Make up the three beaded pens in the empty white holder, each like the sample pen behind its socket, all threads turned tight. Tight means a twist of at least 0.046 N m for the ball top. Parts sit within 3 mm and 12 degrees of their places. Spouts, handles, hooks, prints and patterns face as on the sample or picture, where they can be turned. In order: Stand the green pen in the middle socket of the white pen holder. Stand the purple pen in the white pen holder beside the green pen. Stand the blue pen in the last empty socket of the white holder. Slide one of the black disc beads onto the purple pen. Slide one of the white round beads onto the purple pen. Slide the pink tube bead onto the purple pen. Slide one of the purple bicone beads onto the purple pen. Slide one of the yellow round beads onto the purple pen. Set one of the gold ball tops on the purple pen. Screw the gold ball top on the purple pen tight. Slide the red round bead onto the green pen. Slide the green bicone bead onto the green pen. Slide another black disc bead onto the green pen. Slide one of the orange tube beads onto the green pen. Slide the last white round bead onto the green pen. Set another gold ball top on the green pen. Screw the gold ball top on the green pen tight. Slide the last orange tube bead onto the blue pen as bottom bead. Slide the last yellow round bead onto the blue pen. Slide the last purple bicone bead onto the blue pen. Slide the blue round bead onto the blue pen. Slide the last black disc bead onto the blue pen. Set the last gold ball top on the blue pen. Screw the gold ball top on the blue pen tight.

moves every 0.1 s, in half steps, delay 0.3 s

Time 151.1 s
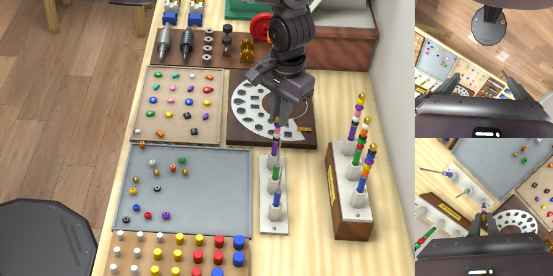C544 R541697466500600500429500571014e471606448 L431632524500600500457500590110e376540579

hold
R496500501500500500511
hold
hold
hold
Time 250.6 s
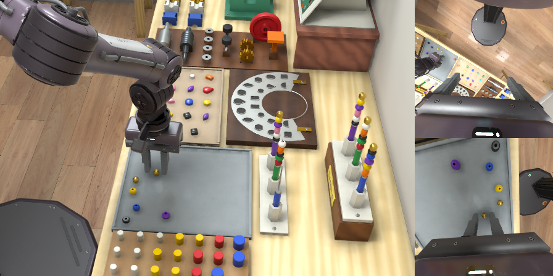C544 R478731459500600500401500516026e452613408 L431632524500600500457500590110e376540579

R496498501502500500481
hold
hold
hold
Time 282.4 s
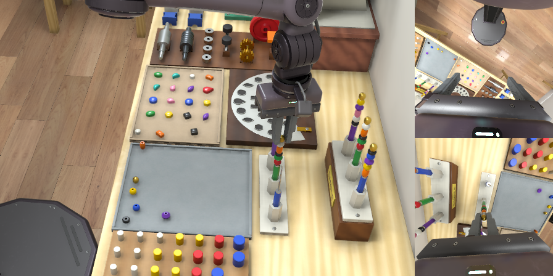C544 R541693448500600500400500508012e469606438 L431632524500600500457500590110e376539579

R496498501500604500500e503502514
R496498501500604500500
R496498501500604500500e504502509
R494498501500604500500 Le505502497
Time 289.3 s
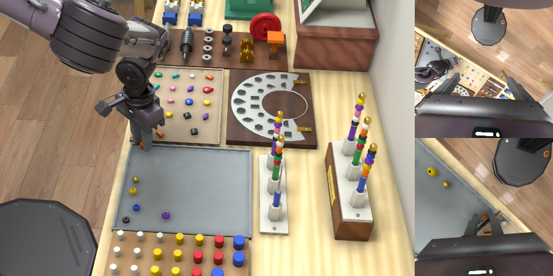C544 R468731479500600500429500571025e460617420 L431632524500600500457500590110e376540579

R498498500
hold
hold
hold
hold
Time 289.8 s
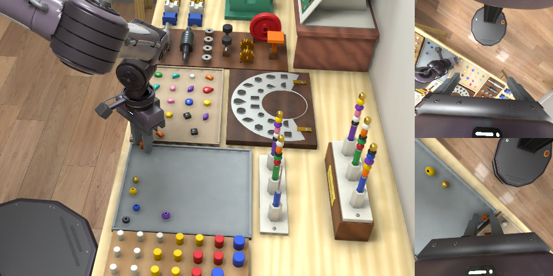C544 R469731479500600500429500571014e460617420 L431632524500600500457500590110e376540579

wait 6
R498482500
R500460498e495482489
R514438489e488470476
R533426474e481468470
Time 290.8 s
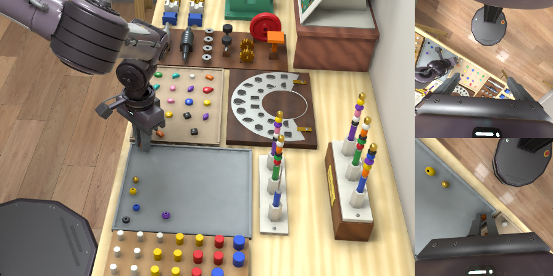C544 R469728479500600500429500571012e460616420 L431632524500600500457500590110e376540579

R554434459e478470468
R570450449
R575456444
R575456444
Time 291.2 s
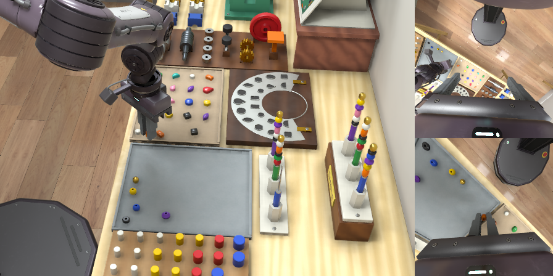C544 R476716474500600500429500571012e455609413 L431632524500600500457500590110e376540579

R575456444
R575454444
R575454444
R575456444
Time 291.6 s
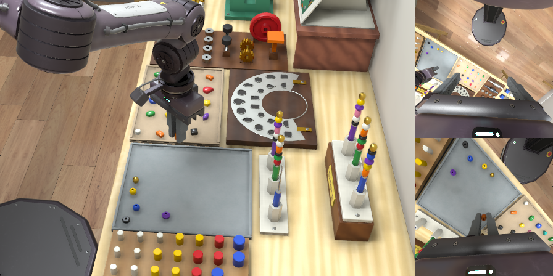C544 R494706461500600500429499571012e451607408 L431632524500600500457500590110e376540579

R575456444e517484521
R576456445e523478528
R576456445e526484531
R576458445e533486544
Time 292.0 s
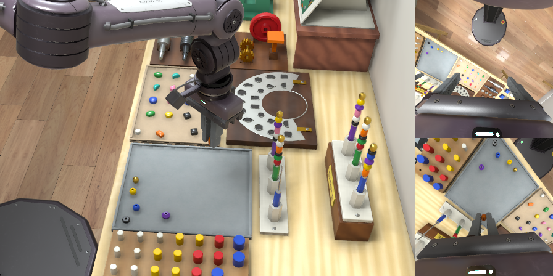C544 R511696448500600500429499571012e453604409 L431632524500600500457500590110e376540579

R577468449
R578476455
R562488467e547500588
R543494482
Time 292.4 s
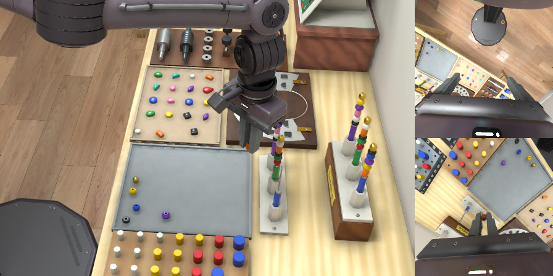C544 R529688436500600501429499571012e459601418 L431632524500600500457500590110e376540579

R521496493
R501498498
hold
hold
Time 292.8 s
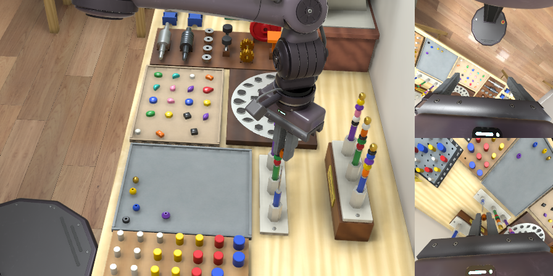C544 R541686431500600500429500571012e467601432 L431632524500600500457500590110e376539579

R494498501
hold
hold
hold
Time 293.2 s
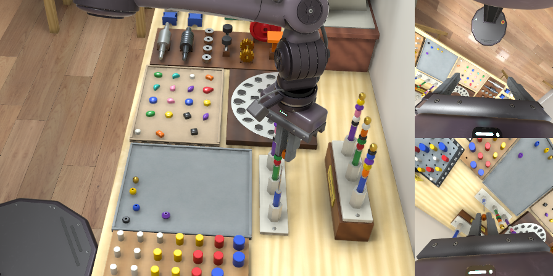C544 R540686430500600500429500571012e467601432 L431632524500600500457500590110e376539579

hold
hold
R492496500
R490496500
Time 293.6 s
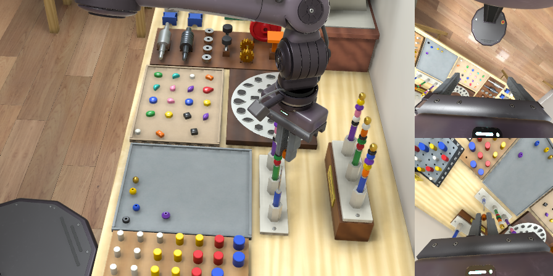C544 R540686430500600500429500571012e467601432 L431632524500600500457500590110e376539579

hold
hold
hold
R492508502
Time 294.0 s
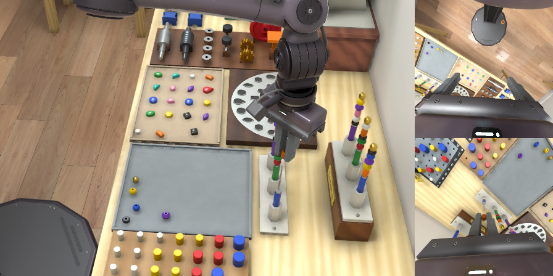C544 R540686430500600500429500571012e466601431 L431632524500600500457500590110e376539579

R490518500
R489518498
R494516499
R494514501
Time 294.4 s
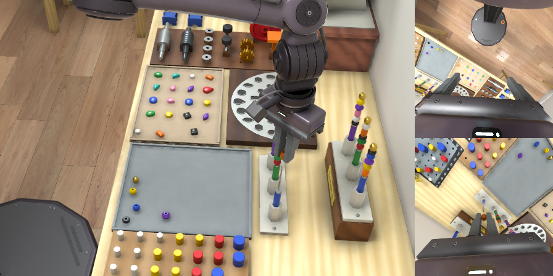C544 R539689430500600500429500571012e466602431 L431632524500600500457500590110e376539579

R495514503
R494524501
R494540501
R496554499
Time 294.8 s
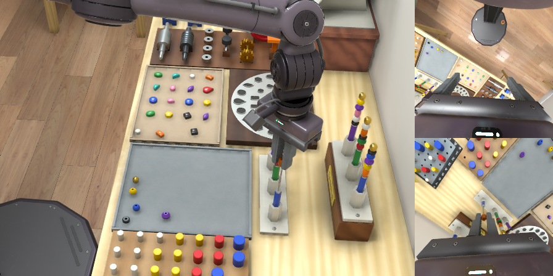C544 R539692430501600500429500571012e466603431 L431632524500600500457500590110e376539579

R500556500
R500546502
R499534506
R496526509
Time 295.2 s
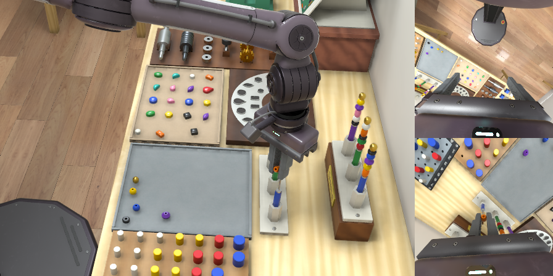C544 R539703429499600500429500571012e467609433 L431632523499600500457499590110e377539579

R496518509
R498508509
hold
hold
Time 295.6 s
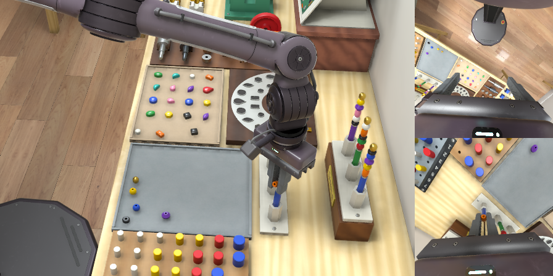C544 R539708429500600499429500571011e468613435 L431632524500600500457500590110e376539579

hold
hold
R497498503500500500500
hold
R497496503
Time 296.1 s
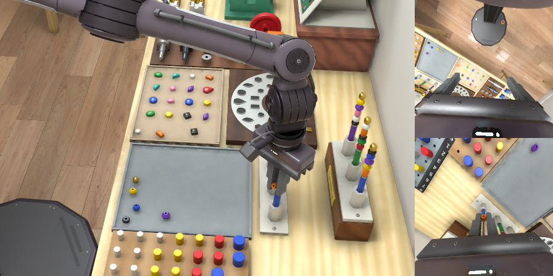C544 R538709429499600499429500571011e468614435 L431632524500600500457500590110e377539579

hold
R494496501
R494496501500500500500
hold
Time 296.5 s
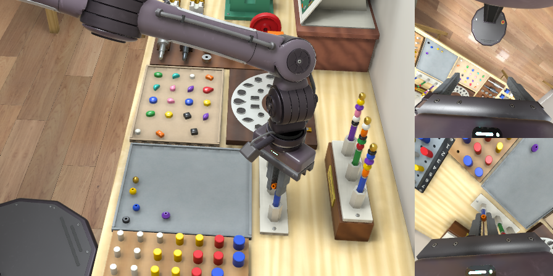C544 R538709429499600499429500571011e468614436 L431632524500600500457500590110e376539579

hold
hold
R494496501500500498514
hold
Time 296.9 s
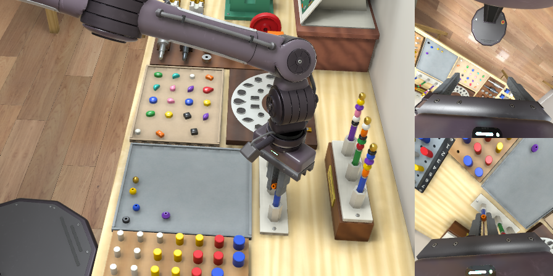C544 R538709429499600499429500571011e468614436 L431632524500600500457500590110e376539579

hold
hold
hold
hold
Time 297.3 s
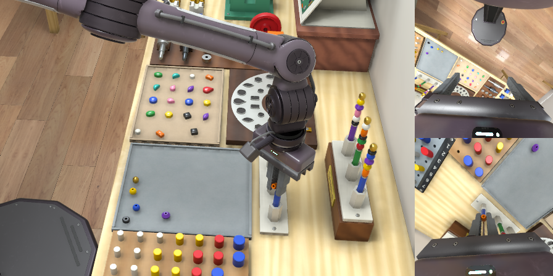C544 R538709429499600499429500571021e468613435 L431632524500600500457500590110e376539579

R497486503502500500500
R499468506
R499442506
R495416505
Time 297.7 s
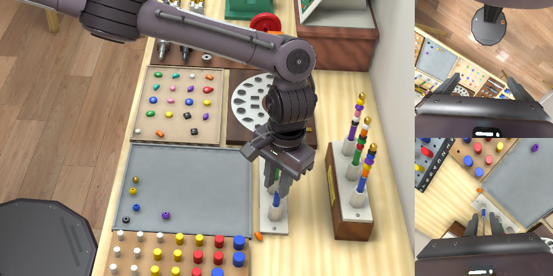C544 R538709429499600499429500571025e468613435 L431632524500600500457500590110e376539579

R475422506500504500495
R443456509500514500500
R419494513500522500500
R408520517500524500500
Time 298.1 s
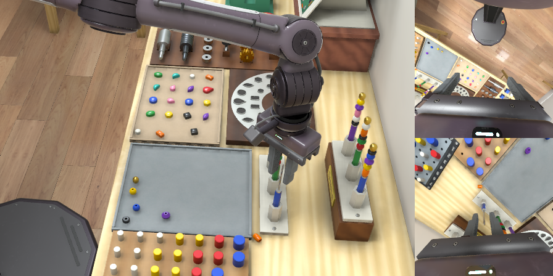C544 R538693431500600500430500572025e465604429 L431632524500600500457500590110e376539579

R403536523500526500500
R403540525500528500500
R403540525502528500500
R401540523502526501500
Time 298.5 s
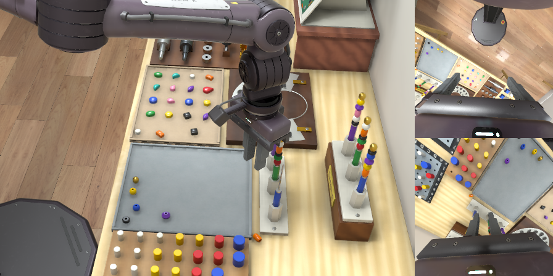C544 R519697434500600499445501583020e453605409 L431632523500600500457500590110e376539579

R400540521500526502500
R400542521500528500500
R400542521502528500500
R402540521502528500500
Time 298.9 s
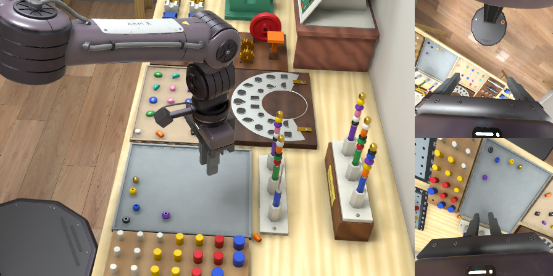C544 R498706439500600500464500593020e442608399 L431632524500600500457500590110e377539579

R406542520500526500500
R408546519500524502500
R428544517500520502500
R457540510500512500500
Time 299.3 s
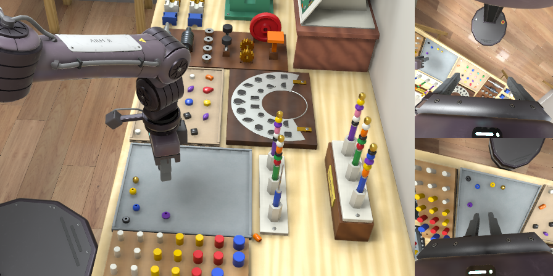C544 R476716443501600500484500599020e434609394 L431632524500600500457500590110e377539579

R481528505
R494512499
hold
hold
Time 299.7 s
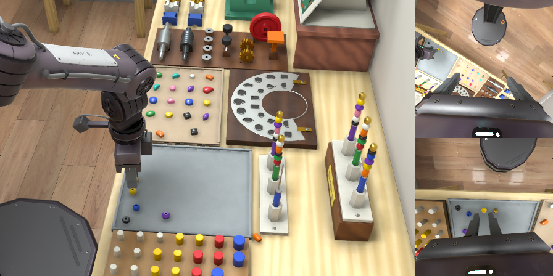C544 R466724445500600500494500600020e435610395 L431632524500600500457500590110e377539579

hold
R497498503
hold
hold
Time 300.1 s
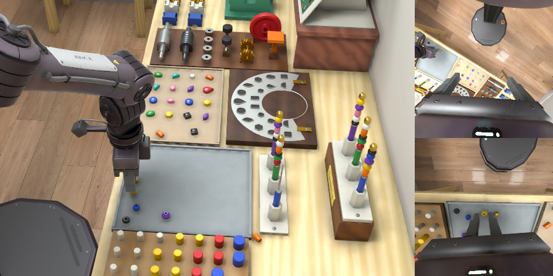C544 R466725445500600500494500600020e435610395 L431632524500600500457500590110e377539579

R498498500500502500500
hold
hold
hold
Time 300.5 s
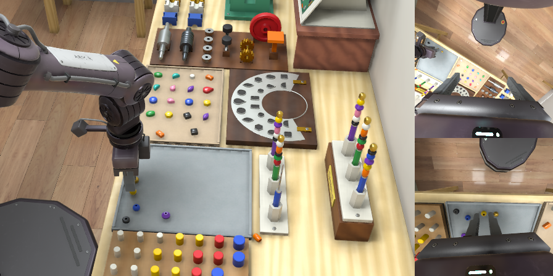C544 R466725445500600500495500600020e435610395 L431632524500600500457500590110e377539579

hold
R500500502
R502500501
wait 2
R498510500
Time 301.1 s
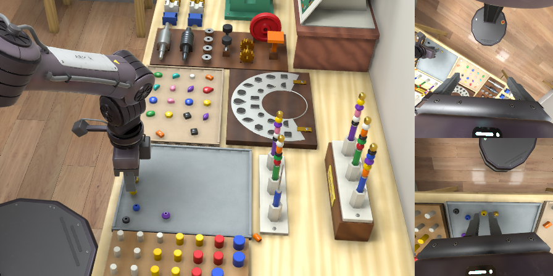C544 R466725446500600500495500600020e435610395 L431632524500600500457500590110e377539579

R498524500
R500528500
R500524502
R498514500
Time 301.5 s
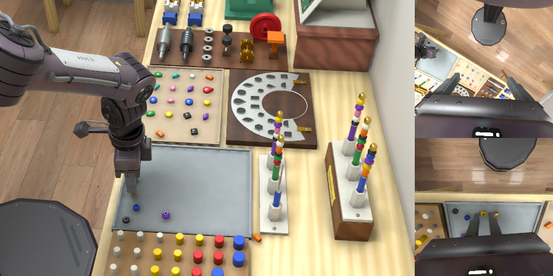C544 R466729445500600500495500600020e437611396 L431632524500600500457500590110e377539579

hold
R498498500
R498498500500498500489
hold
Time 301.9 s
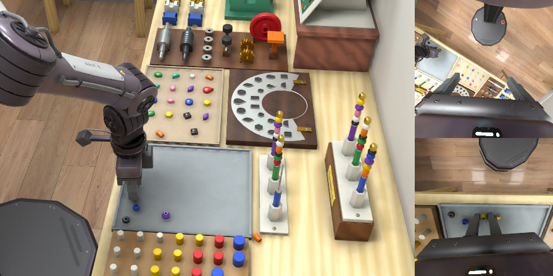C544 R467732446500600500495500600020e439612397 L431632524500600500457500590110e377539579

hold
hold
hold
hold
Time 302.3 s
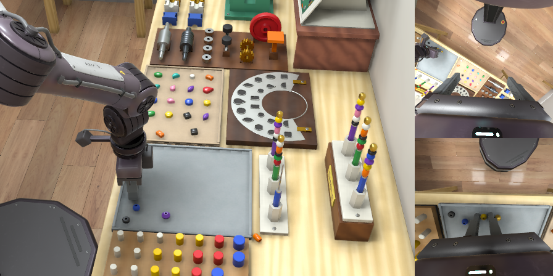C544 R467732445500600500494500600020e439612397 L431632524500600500457500590110e377539579

hold
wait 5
R496480501
R500458500
R520438497
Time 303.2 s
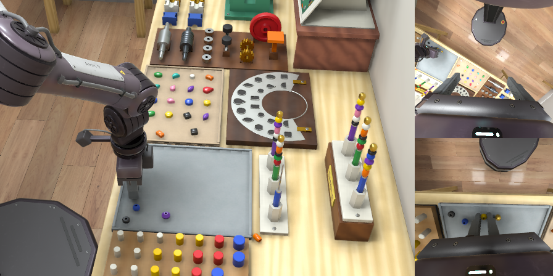C544 R467731445500600500494500600014e439612397 L431632524500600500457500590110e377539579

R541426492500498500500
R565430487500494500500
R584442482500492500500
R590448481500492500500
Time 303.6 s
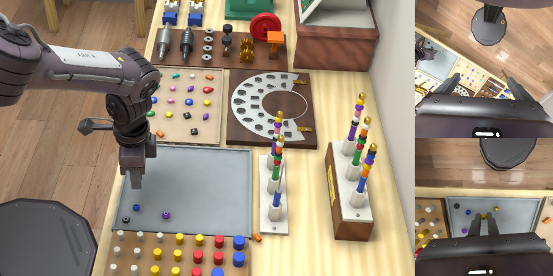C544 R472719445500600500493500600014e434609394 L431632524500600500457500590110e377539579

R592450481500492500500
R590448479498494500500e541492527
R590448481498494499500e547488532
R590448481500492498500e547488536
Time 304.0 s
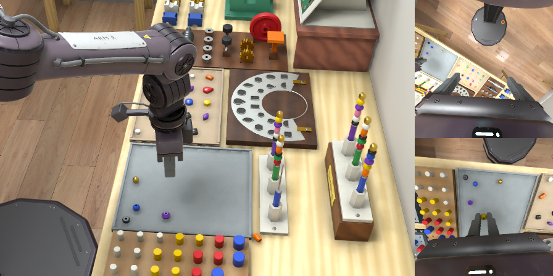C544 R492707440500600501487499599014e439609397 L431632524500600500457500590110e377539579

R590448481500492498500e547488542
R590448481500492498500e553484551
R590450481498494500500e561478568
R591462483498494500500e567480587
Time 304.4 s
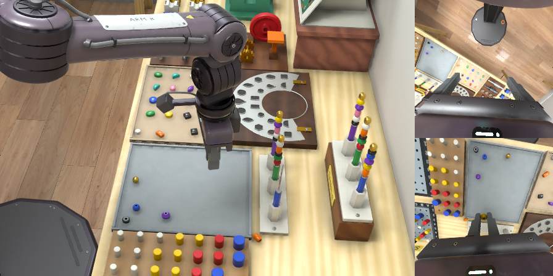C544 R515695435500600501481499598014e448606405 L431632524500600500457500590110e377539579

R589474485500494498500e564484600
R571484488500496498500e556494600 Le503502497
R549488491
R521498495498498499500
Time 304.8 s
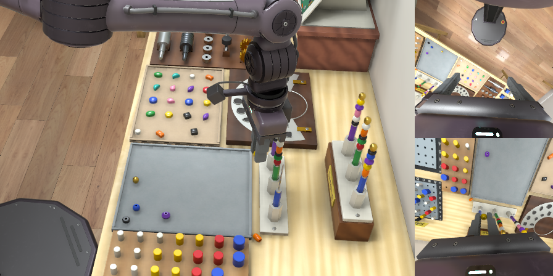C544 R536688431499600501476499597014e462602422 L431632524500600500457500590110e376540579

hold
R494498499
hold
hold
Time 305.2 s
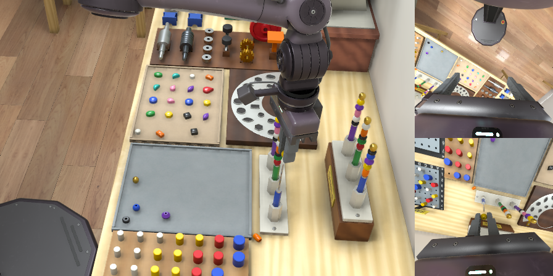C544 R541687430500600500475500597014e467603434 L431632524500600500457500590110e376539579

hold
hold
hold
hold
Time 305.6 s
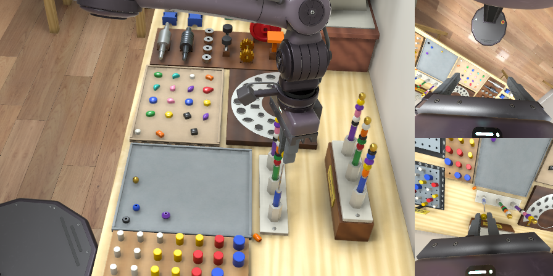C544 R541687430500600500475500597014e467603434 L431632524500600500457500590110e376539579

R490496500
hold
hold
hold
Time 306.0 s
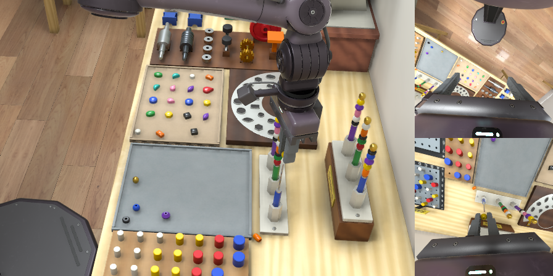C544 R541687430500600500475500597014e467602433 L431632524500600500457500590110e376539579

R493510504
R491520504
R492520502
R494516501
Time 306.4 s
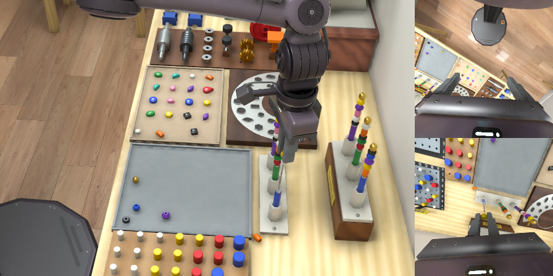C544 R540688431500600500475500597014e467603433 L431632524500600500457500590110e376539579

R494514501
R494514501
R494526501
R496542501
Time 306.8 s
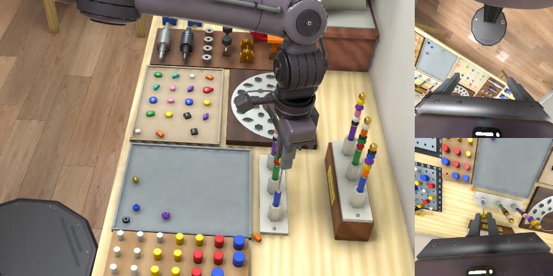C544 R540692431500600500475500597014e467605433 L431632524500600500457500590110e376539579

R498542500
R494538501
R492530500
R492518500
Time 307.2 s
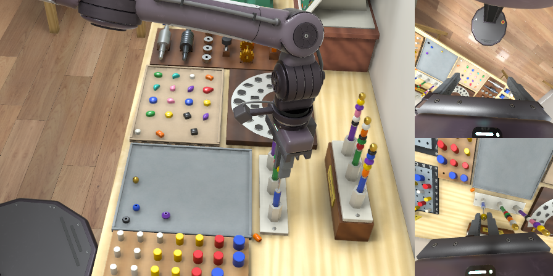C544 R540700431499600500475500597014e468609435 L431632524500600500457500590110e377539579

R492508502
hold
hold
hold
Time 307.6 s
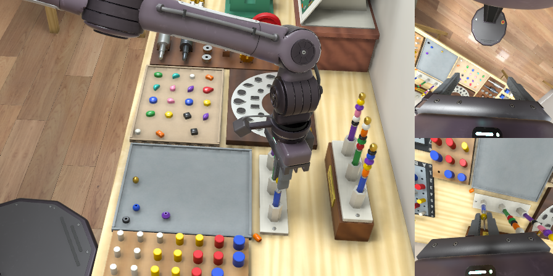C544 R540705431500600500475500597014e468613436 L431632524500600500457500590110e376539579

hold
hold
hold
hold
